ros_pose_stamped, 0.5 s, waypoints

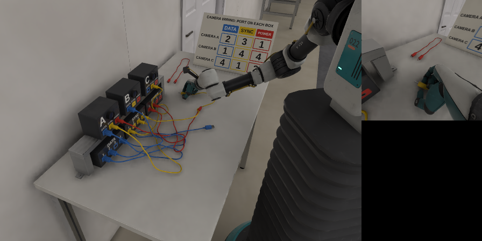R 363 -627 -3, 50 -10 -86, -20 -98 0, 9, tips 18 30 106, 18 65 108, 6 43 73, -10 40 66, -21 39 60. Base. Camera 581 479 722, -15 -77 -62, -98 18 1
pose: {position: {x: 0.3630, y: -0.6265, z: -0.0034}, orientation: {x: 0.959, y: -0.095, z: 0.264, w: 0.027}}
gripper: {position: 0.0092}
thumb: {thumb_x: 0.0179, thumb_y: 0.0299, thumb_z: 0.1061}
index: {index_x: 0.0179, index_y: 0.0648, index_z: 0.1077}
middle: {middle_x: 0.0062, middle_y: 0.0433, middle_z: 0.0733}
ring: {ring_x: -0.0100, ring_y: 0.0401, ring_z: 0.0658}
little: {little_x: -0.0213, little_y: 0.0392, little_z: 0.0596}
base: {forward: 0.0000, left: 0.0000, turn_left: 0.000}

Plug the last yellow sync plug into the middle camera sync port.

pose: {position: {x: 0.3628, y: -0.6269, z: -0.0048}, orientation: {x: 0.959, y: -0.096, z: 0.264, w: 0.026}}
gripper: {position: 0.0017}
thumb: {thumb_x: 0.0174, thumb_y: 0.0349, thumb_z: 0.1061}
index: {index_x: 0.0179, index_y: 0.0598, index_z: 0.1076}
middle: {middle_x: 0.0062, middle_y: 0.0433, middle_z: 0.0743}
ring: {ring_x: -0.0099, ring_y: 0.0402, ring_z: 0.0655}
little: {little_x: -0.0210, little_y: 0.0392, little_z: 0.0597}
